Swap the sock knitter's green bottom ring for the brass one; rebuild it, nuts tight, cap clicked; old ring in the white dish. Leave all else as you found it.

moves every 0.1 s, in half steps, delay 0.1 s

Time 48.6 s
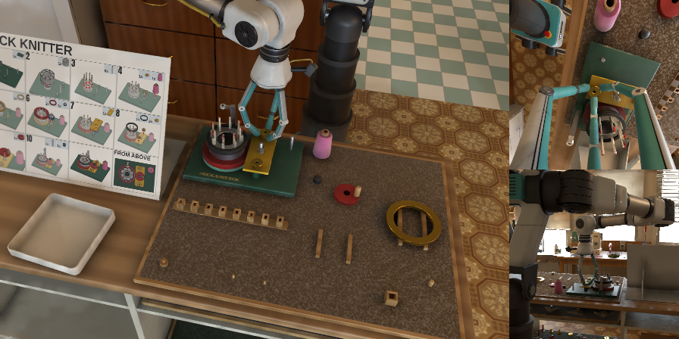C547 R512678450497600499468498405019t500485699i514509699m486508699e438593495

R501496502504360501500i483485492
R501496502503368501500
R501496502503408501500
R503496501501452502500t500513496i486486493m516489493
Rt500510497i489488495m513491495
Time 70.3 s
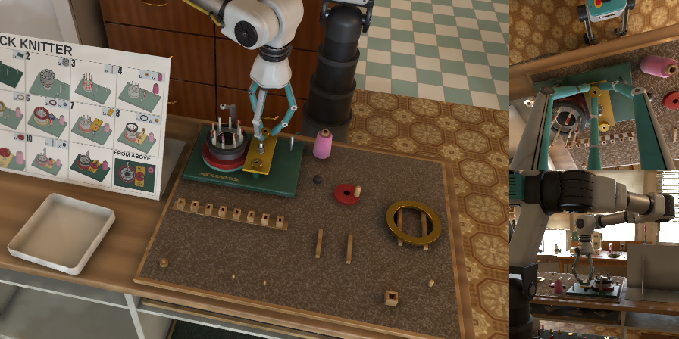C547 R512678450497600499558501419021t500485699i515508700m486509700e439589494

R505496502500544500500i501501500m499500500
R504494501498568501500t500498500i501501500m499501500
R504492501497598499500t500498500i502501500m499501500
R504490501496622499500t500498500i502501500m498501500
R503492503496636499500i502501500
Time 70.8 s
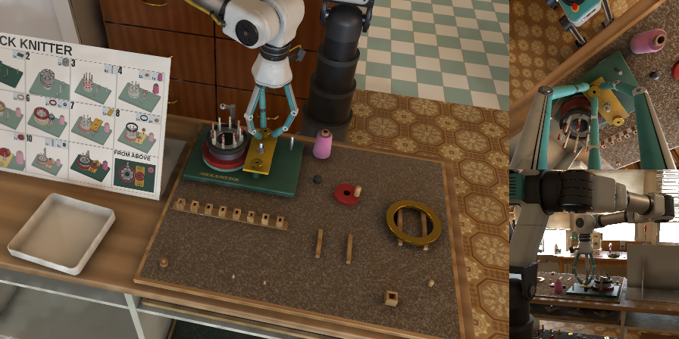C547 R512677450498600500514500401026t500482699i518510700m483511700e439589494

R503494501496642499500t500498500e495508508
R503498501496642499500i500501499
R503498501496642499500
R503498501496642499500t500499500
R503498501497644499500e495510508
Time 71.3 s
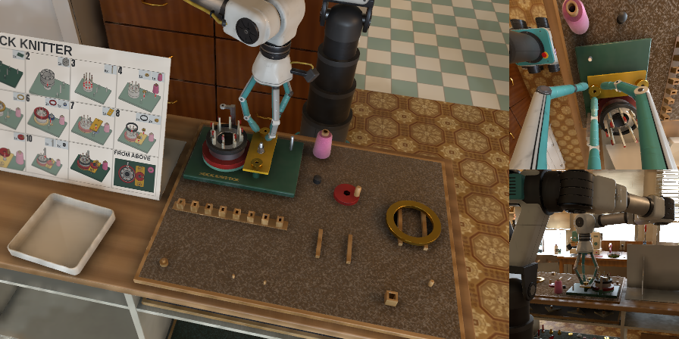C547 R512676450497600499414497449030t500479699i519511699m482511700e439592495

R503498501497644499500
R502498499496642499500
R502498499496642499500
R503498501496642499500
R503498501496644499500e496512508
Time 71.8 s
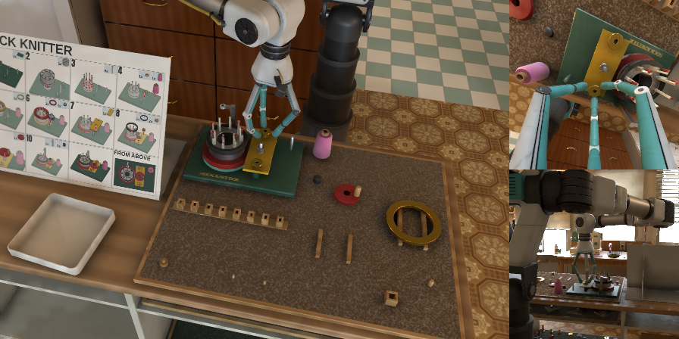C547 R512676450498600499415498552030t500479699i519511699m482511700e438595496

R503498501496642499500
R503498501496642499500
R501498502497642499500
R501498502497644499500e498512507
R501498502497644499500
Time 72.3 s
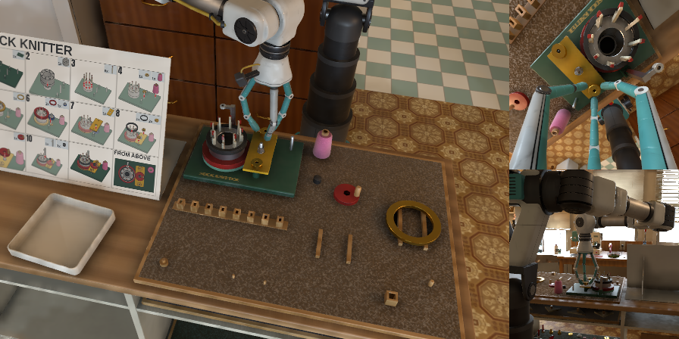C547 R512676450498600499495501600030t500479699i519511699m482511700e438597496

R503498501496642499500
R503498501496642501500
R501500502498642501500
R501502502497642499500e499516509
R501504502496644499500
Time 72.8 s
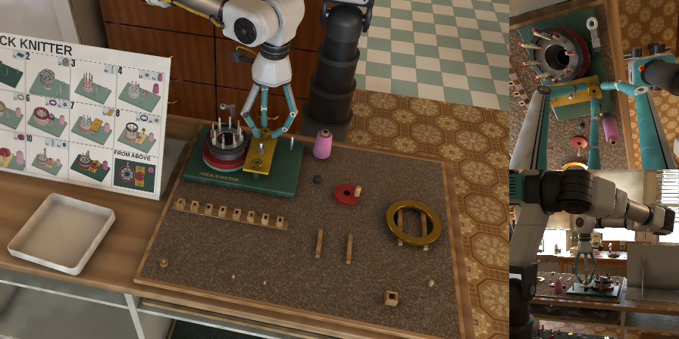C547 R512677450498600500591502541030t500479699i519511699m482511700e439602497

R501504502496636499500
R503502501497594499500
R503500501500548500500
R503498501500516500500
hold
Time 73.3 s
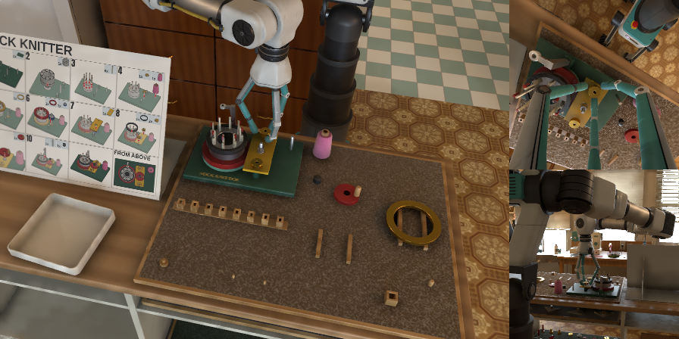C547 R512678450498600500598502479030t500479699i519511699m482511700e439604498

hold
R501498502500494500500t500502500i498499500m503498499
R501500502500486500500t500504500i496498500m505497499
R503500501500474500500t500504500m504497500
R503498501501458502500t500504500i496498500m499500500
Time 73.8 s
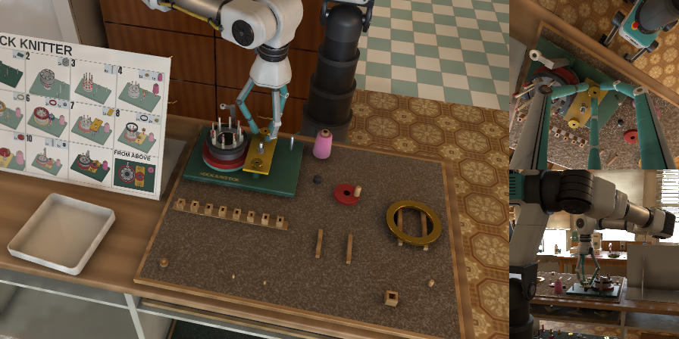C547 R512678450498600499599502486024t500482699i516510699m484509700e439604498

R503498501501424502500t500504500i501500500
R503498501503388501500t500505500e497480497
R503498501503366501500t500503499i495496498m507497498
R503498501503356501500t500507497i489493496m512493496
R504498501504354501500t500509496i487492495m515491495
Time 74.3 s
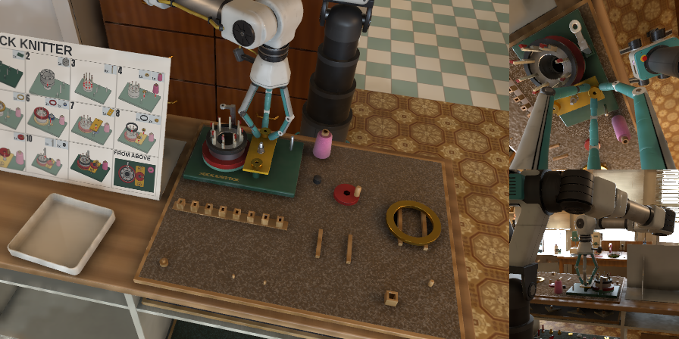C547 R511678450497600499585503552021t500485700i515508699m484509699e439602498

R504496501504352501500t500511496i487493496m516492495
R504496501504352501500t500512496i487493496e499480496
R505496502503352501500m516492494
R505496502503352501500t500511496i486494495
R504496505503354501500m515491494
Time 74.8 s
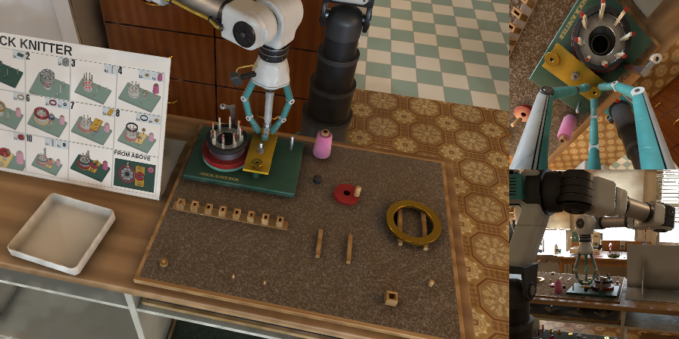C547 R512678450498600499490500600019t500485699i514507699m485508699e439598496

R503496503503354501500
R504496505503352501500e496480501
R504496505505352502500
R502496506505352502500
R501496504504354501500
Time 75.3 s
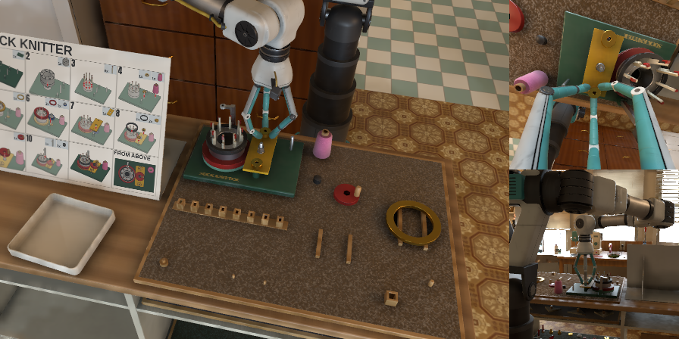C547 R512678450497600499403497524019t500485698i514507699m485508699e439594495

R499496504504354501500
R499496504503354501500e495484504
R499496504503352501500
R499496504503352501500
R499496503505352502500
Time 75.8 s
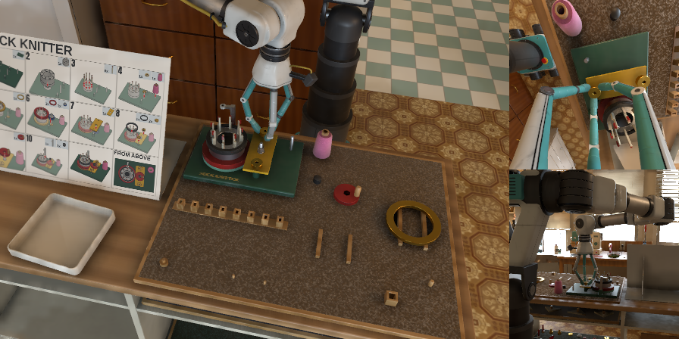C547 R512678450498600499428498431019t500485698i514507699m485508699e438591495

R499494503505354502500
R498492501505354502500t500510497i486493494m515490494e496482501
R498490501503354501500e495478504
R498490501503360501500
R501492502503402501500
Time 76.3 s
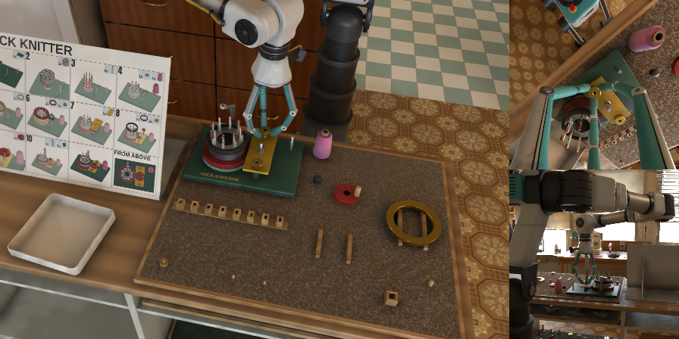C547 R512677450498600499540500408019t500485698i514507698m485508699e438587495

hold
R501496502501484502500
R503498501
hold
R503496501
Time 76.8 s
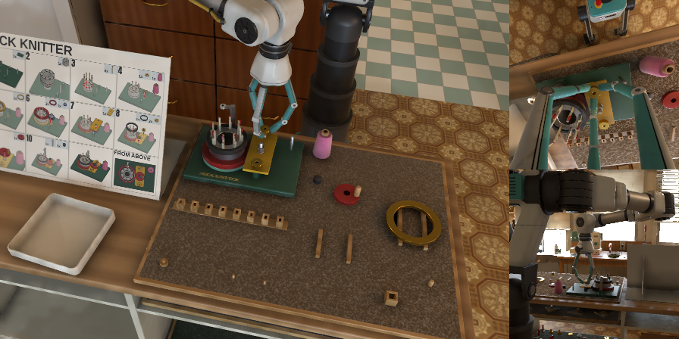C547 R512676450497600499559501419019t500485698i514507698m484508699e438587494

R504482501500502500500
R507470495500510500500
R520468478499536498500
R536478457499566498500i486494496m515489494
R551494437499596498500
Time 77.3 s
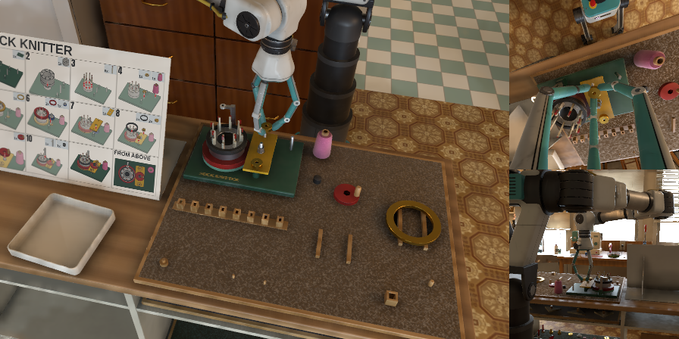C547 R514672447498600500543500410019t500485698i513507698m484508699e441586491

R560506425499616498500
R566512419497626499500e560520438
R568514418497630499500e567516437
R568516418497630499500
R566516418499632498500
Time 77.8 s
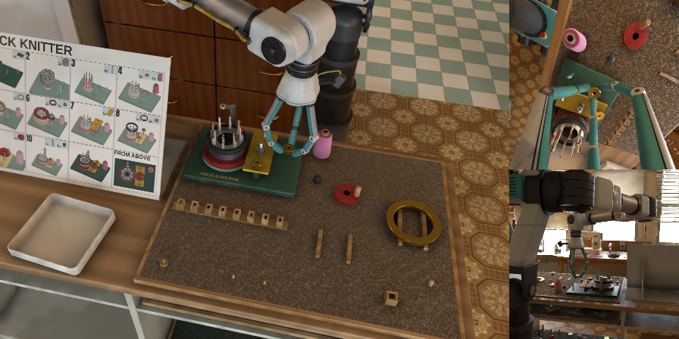C547 R526674431499600501462500407019t500485699i513507699m484507699e452589479

R566516418499632498500
R565514417499632498500i487493495m517490494
R567514416500630500500
R566516418500630500500
R565522421500624500500
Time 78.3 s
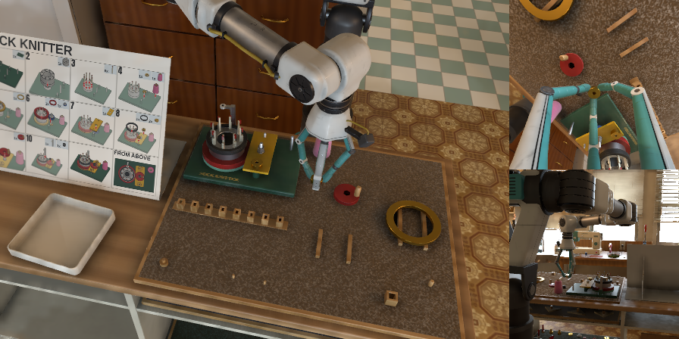C547 R540678412501600503402502482019t500485699i513507699m484507699e470594467

R558530430501614502500
R542540451499582503500
R524546472498548501500
R509542490
R504530499t500509498i487492495m517490493
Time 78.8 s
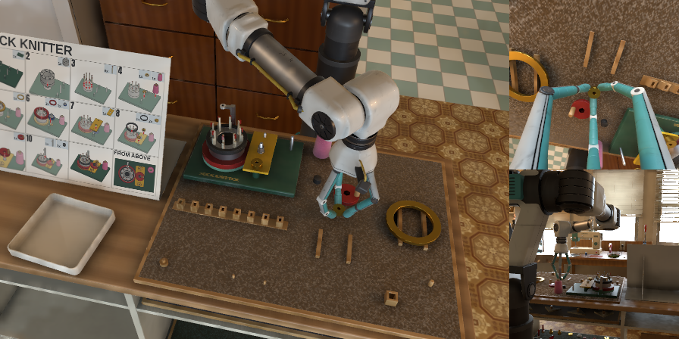C547 R550687400502600503411500546019t500485699i513507699m484507699e486599461

R502514499498502501500
hold
R501500504498500501500
hold
hold
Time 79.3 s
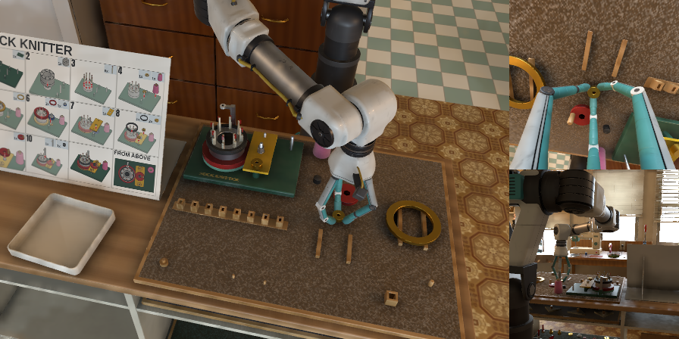C547 R550690400502600502412501548019t500484699i514506699m484507699e487601461

Rt500508498i490496497m512492496
R503496501t500503499i497498499m504497499
Rt500499500i501500500m499500500
R503492501t500499500i501500500m499501500
R501480502500502500500t500498500i501501500m499501500
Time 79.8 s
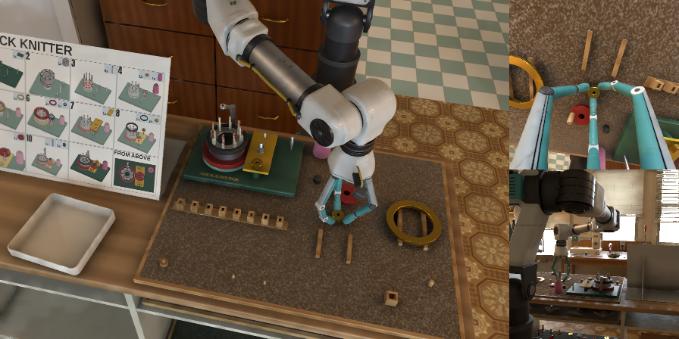C547 R550689400502600501412501547023t500482700i515507699m482508699e487601461

R499466503500508500500t500498500i502501500m499501500
R485456512501530502500t500495500i505503500m496502500
R468454522501558502500t500495500i504504500m497503500
R448458534501588502500i503503500
R436466540503610501500i501502500
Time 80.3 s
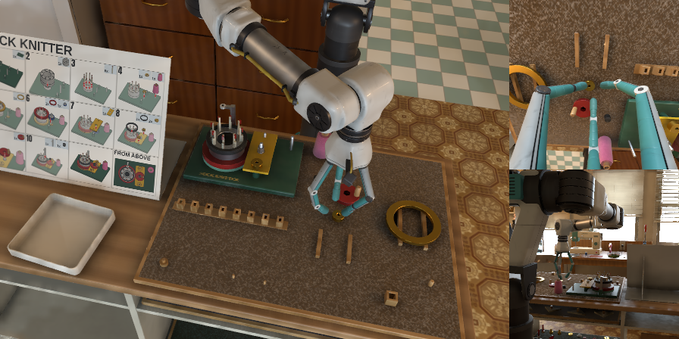C547 R546682402502600501425501566033t500477700i520510699m479511700e483598462

R429470545503624501500
R427470546503628503500
R427470546501630504500
R427470546501630504500
R427470546501630502500e430486547
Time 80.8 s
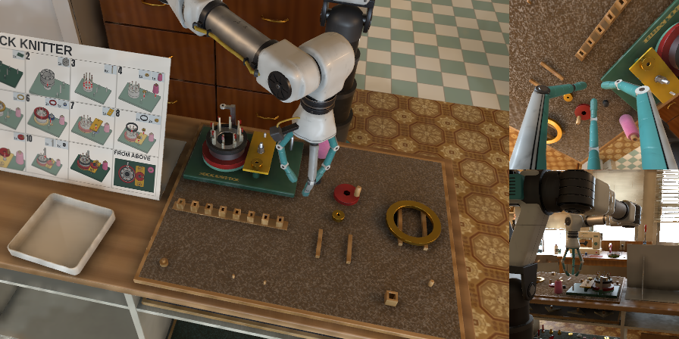C547 R530676411501600500509500600035t500476700i520511699m479511700e466595470

R427472546503630501500e431484551
R428472547503630501500
R428474547503628501500
R435478543501618502500
R445486535501602502500
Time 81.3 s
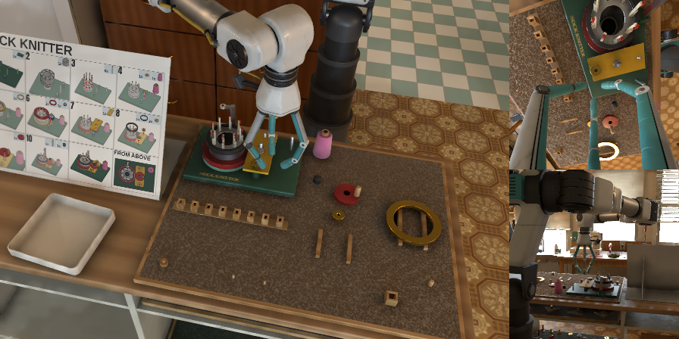C547 R514670421501600500588500548035t500476700i520511699m479511700e450592481

R462504524501570502500
R479518514501540502500
R495518508
R501508504500506500500
R503500501500502500500
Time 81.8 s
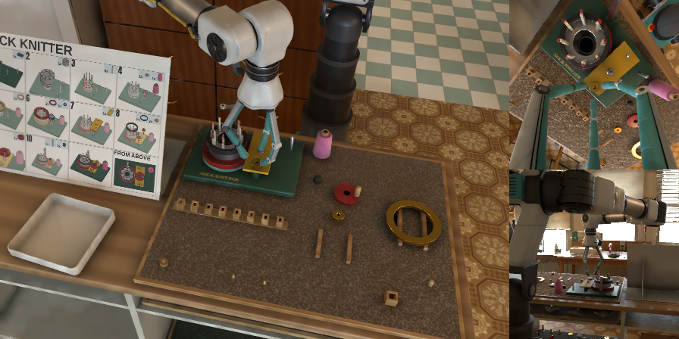C547 R507672425500600500600500509035t500476700i520511699m479511700e444593488

hold
hold
hold
hold
R503510501503498501500
R503524501503496503500
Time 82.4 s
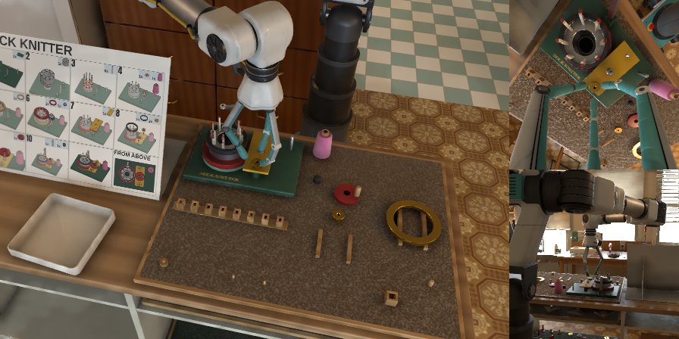C547 R507672425500600500600500508035t500476700i520511699m479511700e444593488

R504532501504496505500
R504530501501496504500
R503518501
hold
hold
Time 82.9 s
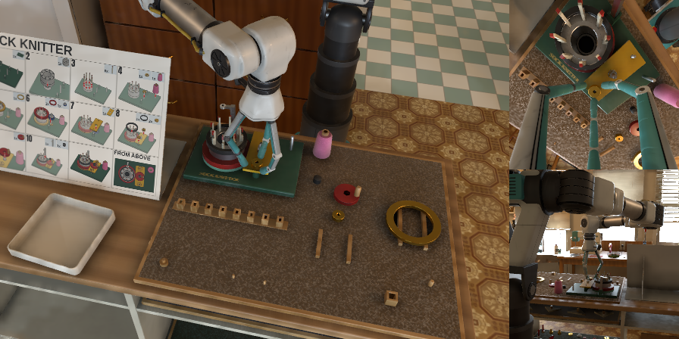C547 R507678425498600502599502511035t500476700i520511699m479511700e446596487

R503498501
hold
Rt500503500i498499500m503499500
R503498501500494500500t500505500i496498500m505498500
R503498501500488500500t500505500
R503498501500474500500t500505500i497498501m504497500
R503498501500458500500t500505500i496498500m505497500
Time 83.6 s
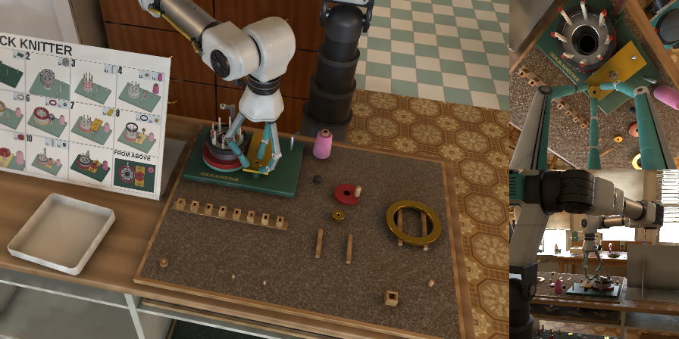C547 R507678425498600502599502514026t500481700i517510699m483510700e446596487

R503498501502424499500t500505500i500501500m501500500
R503498501504390499500t500501499i497498499m503499499
R503498501504368499500t500507497i490492496m511495496e499488498
R505496502503360497500t500513495i483489493m519490492
R503496503503356497500t500514495i483489493m520491492
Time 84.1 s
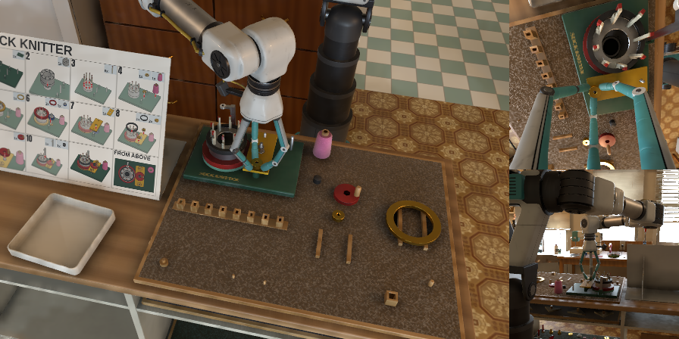C547 R507678425498600502573500569021t500484699i515509699m484507700e446595486

R503496503503356497500t500512496i485491495m517494494
R503496503501356497500t500514496i484489494m520495494
R503496503501356497500t500515495i482488493m522494492
R501496504504354499500t500516495i481487492m523493492
R501496504504354499500e499488498
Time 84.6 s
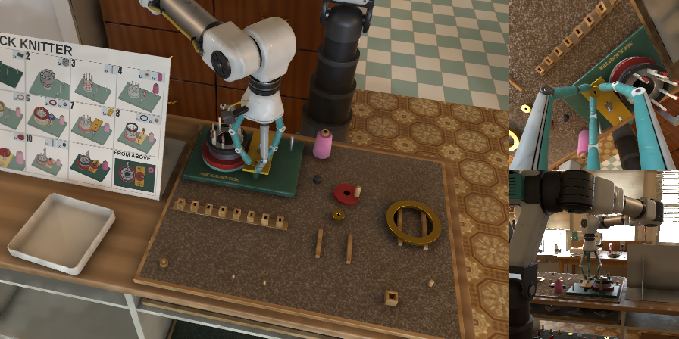C547 R507678425498600501462498593019t500486699i514509699m485506699e446593486

R501496504504356499500
R499496504503356497500
R499496503503356497500
R499496503503356497500
R499496503502356499500
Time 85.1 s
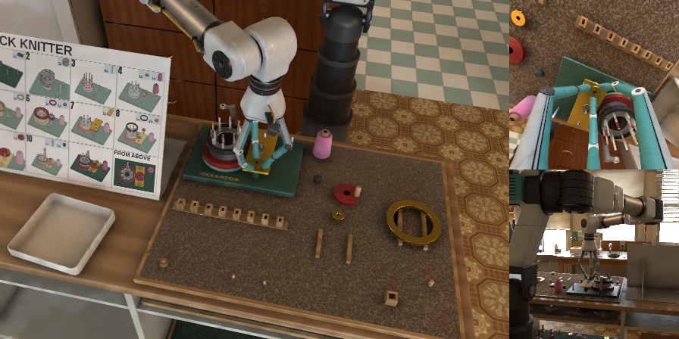C547 R508678425498600502400498508019t500486699i514509699m485506699e446591485

R499496503502356499500e498490501
R498496501502354499500
R498496501504354499500i481486492m523494492
R498496501504356499500
R500496500504356499500
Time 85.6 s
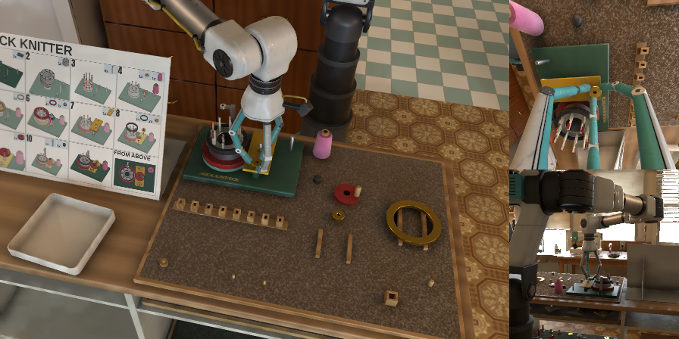C547 R507678426498600501448500415019t500486699i515509699m486507699e446589485

R500496500503356497500
R502496499503364497500
R502496499502404499500e498490501
Ri479488492
hold
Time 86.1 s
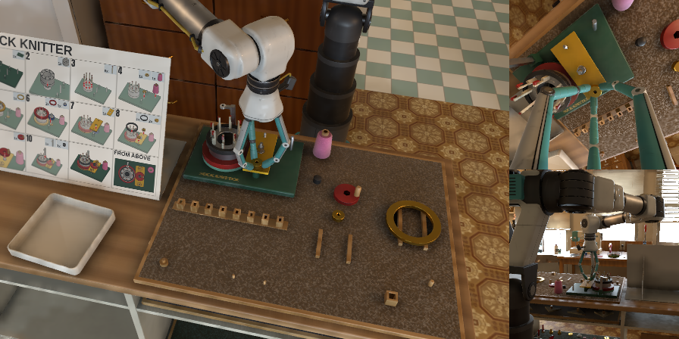C547 R507678426498600501534502406019t500486699i515508699m486507699e446589486

R503496501500496500500
hold
hold
R504496501501510502500t500511496i484491494m517494494
R504496501501522502500t500504499i495497498m506498498
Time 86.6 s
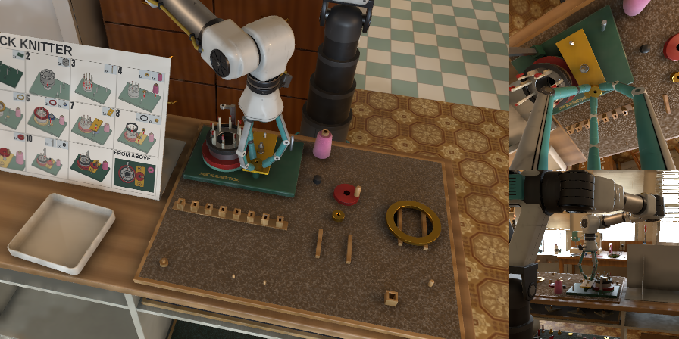C547 R507678426498600501541502409019t500486699i515509699m486507699e446588485

R504494501499546503500t500499500i501500500m499500500
R504492501498570501500t500499500i501501500m499501500
R504490501496600501500t500499500i501502500m498501500
R504490501496624501500t500499500i501502500m498501500
R504494501497638503500t500498500i502502500m498501500
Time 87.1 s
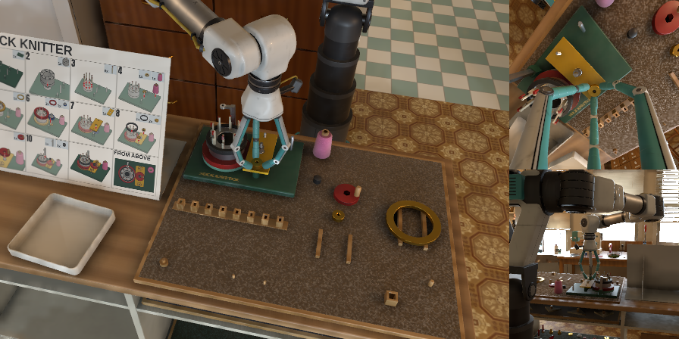C547 R507677425498600501493501400025t500482699i517510699m484509700e446588485

R503496501497644503500t500498499i501501500
R503498501497646503500e499504503
R503498501496648501500t500499500m499501500
R503498501496648501500
R503498501496648501500t500499501
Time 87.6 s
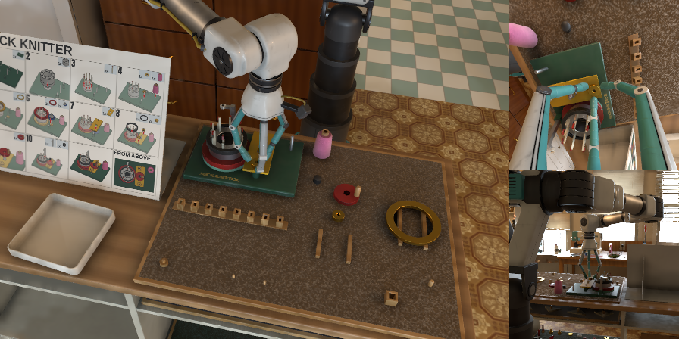C547 R507677425498600502408499461029t500480699i519511699m482510700e446590485

R502498499497646503500
R503498501497646503500t500499500e500504500
R503498501497646503500
R501498502497646503500
R501498502497646503500
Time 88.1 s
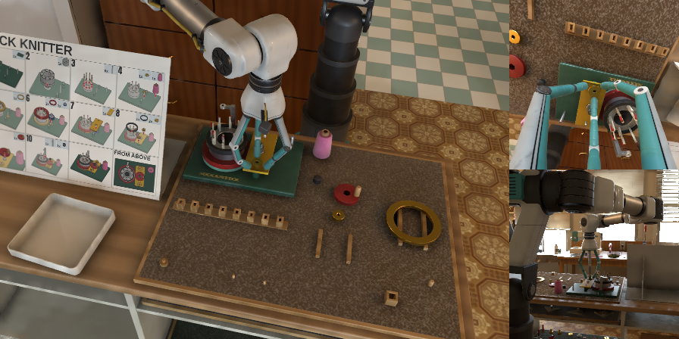C547 R507677425498600502418497557030t500479699i519511699m481511700e446591485

R501498502497648503500
R503496501497648503500
R501498502497648503500e499506503
R501498502497646503500
R501498502497646503500
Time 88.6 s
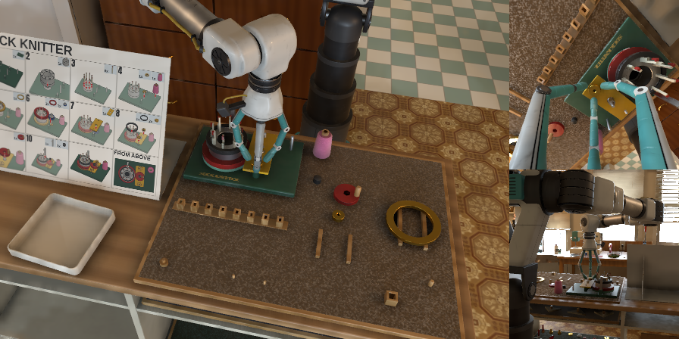C547 R507677425498600502515498599030t500478699i519511699m481511700e446593486

R503498501497646503500
R503498501497648503500
R503500501497648503500e499506503
R501502504495646504500
R501504504497646503500
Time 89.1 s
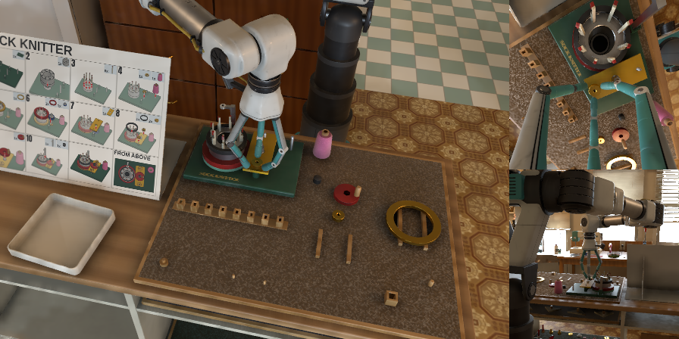C547 R507677425498600502598502519030t500478699i519511699m481511700e446595486

R501504504497638503500
R501504504498598501500
R503500501498550501500
R503498501
hold
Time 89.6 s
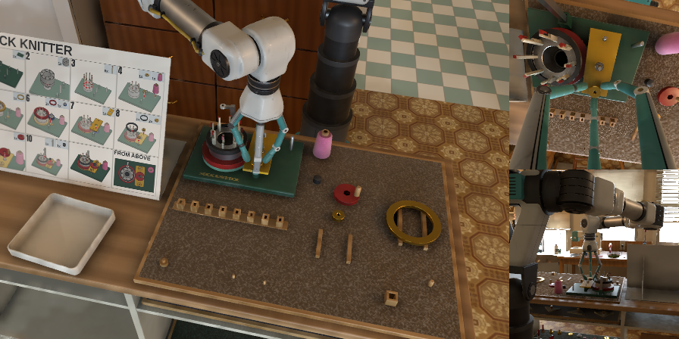C547 R507678425498600502585503447030t500478699i519511699m481511700e446597487

hold
R503498501500494500500t500502500i498499500m503498500
R503498501500486500500t500504500i496497500m505497500
R503498501500474500500t500504500m505497500
R503498501500460500500t500504500i496498500m505497500
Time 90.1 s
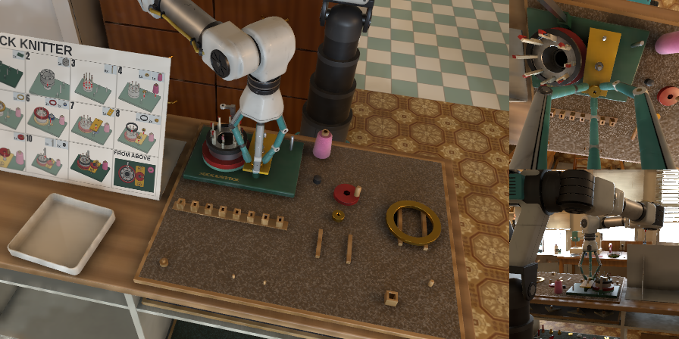C547 R507678425498600502588503452023t500482699i516509700m485508700e446597487

R503498501502426499500t500505500i500500499m501500499
R503498501502394499500t500502499i497498499m505499498
R503498501504372499500t500505498i491493497m512496496e499490498
R503496501503364497500t500509496i484489494m518493493
R503496501504360499500t500511496i484489493m520493493
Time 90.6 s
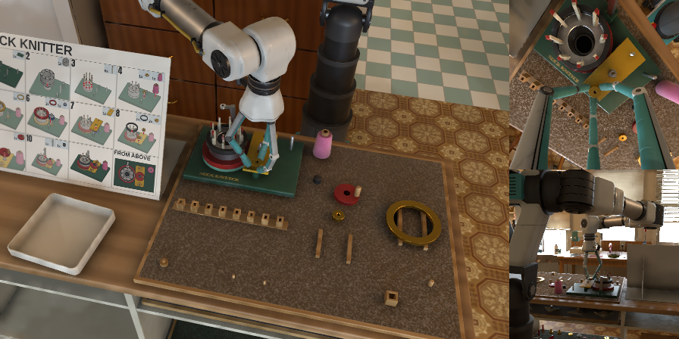C547 R507678425498600502599502516020t500484699i515509699m485506700e446596486

R503496501503360497500i484490494
R503496503502360499500t500509497m519494494
R503496503501360497500m519495494e496486501
R501496504502360499500
R501496502504360499500
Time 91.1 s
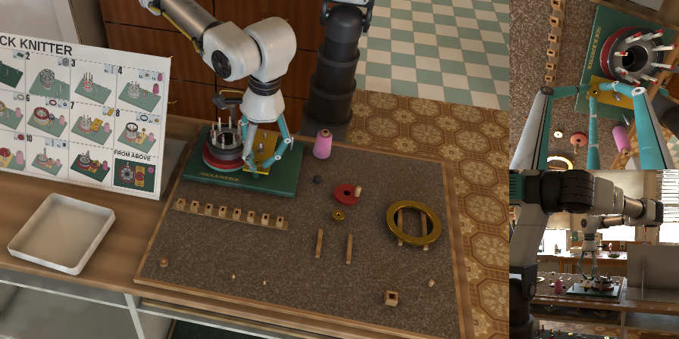C547 R507678425498600501524499597019t500485698i515509699m485506699e446593486

R501496502504362499500
R501496502504362499500
R501496502503360497500m520496494
R501496502503360497500
R501496502501360497500
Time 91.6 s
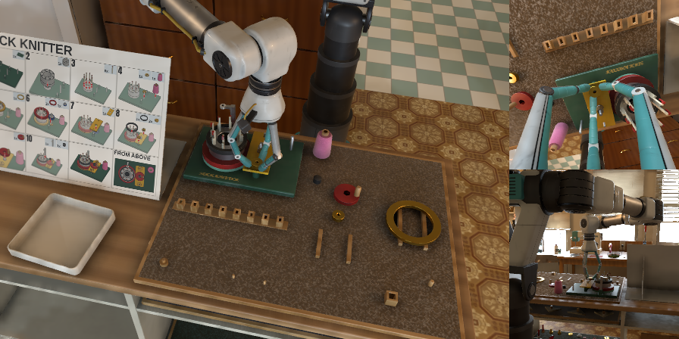C547 R508678425498600502434497576019t500485698i515509699m486506700e446592485

R501496502501360497500e498488501
R501496502502360499500
R500496500502360499500
R500496500504362499500
R500496500503362497500
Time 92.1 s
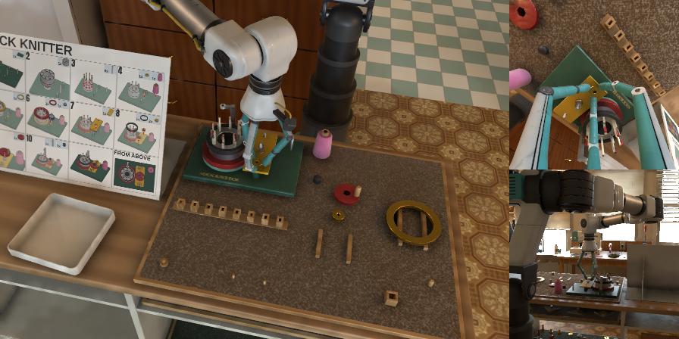C547 R507678426498600502402498479019t500485698i515508699m486507700e446590485

R500496500503360497500m520497493
R502496499503360497500
R503496501502360499500
R502496499502360499500
R503496501504360499500i483492493e501492497
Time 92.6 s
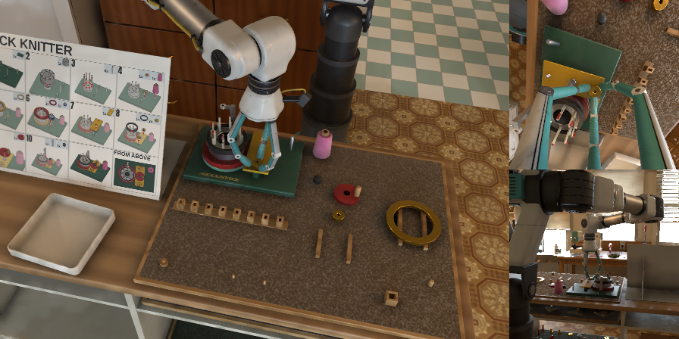C547 R507678426498600501480501402019t500485698i516508699m487507700e446589485

R503496501504368499500
R504496501502408499500
R504496501502452499500
hold
hold
